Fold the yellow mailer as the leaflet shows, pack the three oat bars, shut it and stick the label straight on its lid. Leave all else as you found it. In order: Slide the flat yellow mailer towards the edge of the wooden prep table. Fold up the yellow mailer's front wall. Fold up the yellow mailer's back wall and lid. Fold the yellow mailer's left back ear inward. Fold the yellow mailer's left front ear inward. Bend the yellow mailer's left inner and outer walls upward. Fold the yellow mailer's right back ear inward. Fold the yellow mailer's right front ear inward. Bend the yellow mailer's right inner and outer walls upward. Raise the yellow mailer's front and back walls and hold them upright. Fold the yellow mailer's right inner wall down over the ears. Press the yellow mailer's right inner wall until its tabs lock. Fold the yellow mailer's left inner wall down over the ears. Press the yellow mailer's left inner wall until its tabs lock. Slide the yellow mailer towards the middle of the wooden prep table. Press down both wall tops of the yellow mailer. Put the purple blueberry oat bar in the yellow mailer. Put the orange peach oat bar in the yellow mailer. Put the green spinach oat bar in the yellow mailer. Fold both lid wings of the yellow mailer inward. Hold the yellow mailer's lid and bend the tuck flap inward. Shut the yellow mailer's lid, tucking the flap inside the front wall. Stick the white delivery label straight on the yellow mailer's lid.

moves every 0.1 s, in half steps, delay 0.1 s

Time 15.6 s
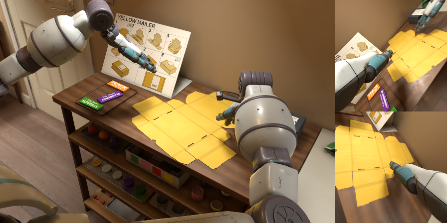C537 R562680453498595469507531595032t572628592i537671627m506690626e552635333 L467653509480597489417477448034t572372591i537326624m506310626e357639469

L574552532497512504500e575494500
L574552532497512504500
Ri500500499 L574554532497512504500
L574552532499512504500
L568552529499512504500
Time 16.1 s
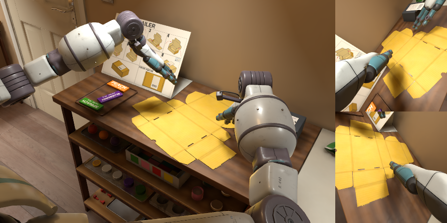C537 R562681453498595469507531595033t572628592i537673625m506690626e551635333 L487667518473596488413471459034t572372591i537326624m506310626e380637467

Ri501505494 L557554525499510504500
L534558518
L515556508500502498500
Ri500499500 L502532502
R498498500i500499500 L498508502
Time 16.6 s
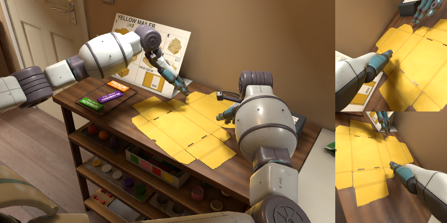C537 R562681453498595469507531595034t572628592i537674623m506690626e552635333 L495681521471595487412468464034t572372591i537326624m506310626e392638464

hold
Ri500506493
hold
hold
R496512499i500500499 L494512501
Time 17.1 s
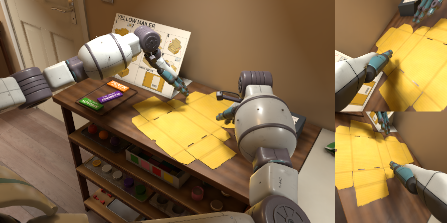C537 R562680453498595469507531595034t572628592i537675623m506690626e552635333 L495681521472595488412469464034t572372591i537326624m506310626e391638464

R490528500 L490528498
R488538500 L488538498
R492534501i501505493e499510496 L492534501
R496526499 L496526501
R498520498 L498520498
